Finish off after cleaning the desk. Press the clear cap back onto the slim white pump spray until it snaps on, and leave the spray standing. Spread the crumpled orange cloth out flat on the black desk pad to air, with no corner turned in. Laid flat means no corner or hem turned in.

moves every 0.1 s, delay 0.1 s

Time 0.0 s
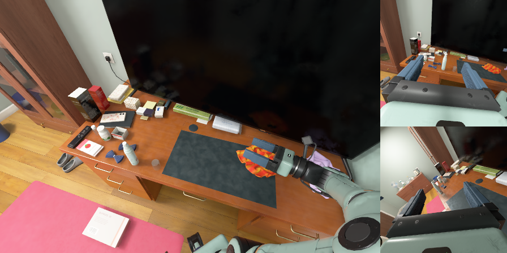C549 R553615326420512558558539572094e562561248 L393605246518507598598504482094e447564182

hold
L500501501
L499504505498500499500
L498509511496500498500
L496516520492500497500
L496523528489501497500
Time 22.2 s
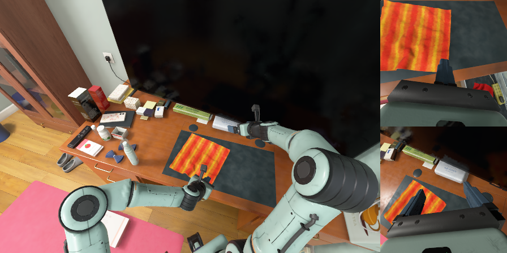C549 R563650379482569570597500525094e563567277 L523683323540573556581500441000e438603275

L501526513
L503519499
L504511488
L506505480
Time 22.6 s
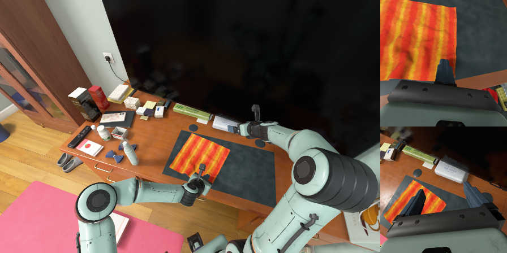C549 R563650379482569570597500525094e563567277 L524694330542570558581500441000e438613280

L506504479
L505505484
L503507491
L501506496
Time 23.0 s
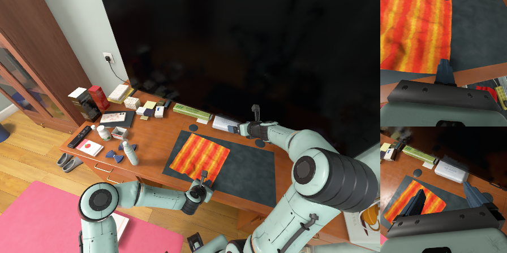C549 R563650379482569570597500525094e563567277 L526696323542570558581500441000e438615281

hold
hold
hold
L504502500
L513502503
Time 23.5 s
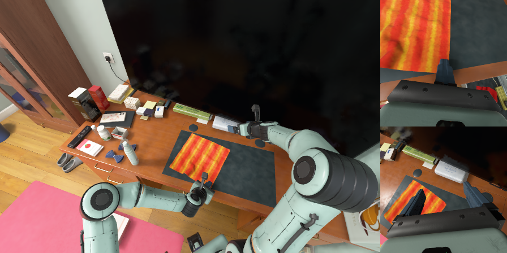C549 R563650379482569570597500525094e563567277 L526697323542570558581501441000e438617281

L521501505
L525502506
L525502506
L525501506
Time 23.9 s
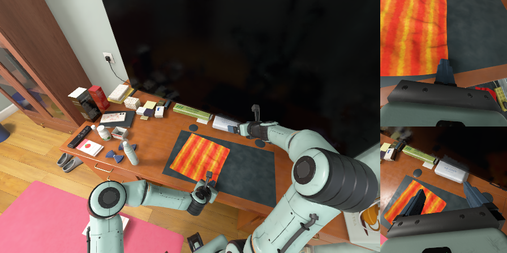C549 R563650379482569570597500525094e563567277 L532696324542570558581500441000e443617283

L525501506
L525502507
L521502506
hold
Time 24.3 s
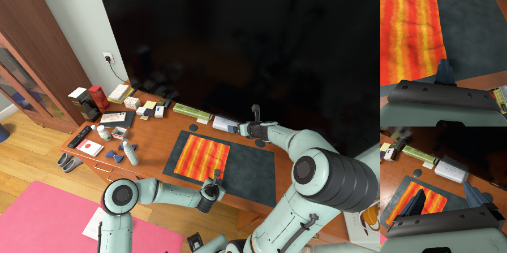C549 R563650379482569570597500525094e563567277 L541696326542570558581500441000e451619285

L505501501
hold
hold
L500486498
L498471495500500500519
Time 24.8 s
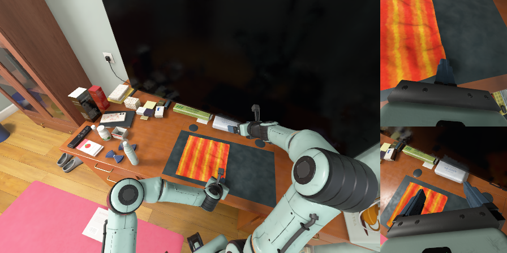C549 R563650379482569570597500525094e563567277 L544696327542570558581500441000e454619285

L493459489
L487459483499500500540
L482461476499500500525
L480462472499499501529
